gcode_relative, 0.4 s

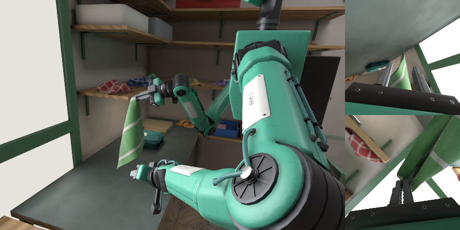R 536 97 1213, 93 6 -35, -33 50 -80, 4. L 415 291 966, 75 -46 -47, 66 57 50, 46. Base. Camera 107 832 1387, 32 -90 -28, -94 -35 5

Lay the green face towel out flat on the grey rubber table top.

T1 G91 G1 X-0.5 Y-0.5 Z-0.6 A9.9 B0.8 C-3.5 S4.2
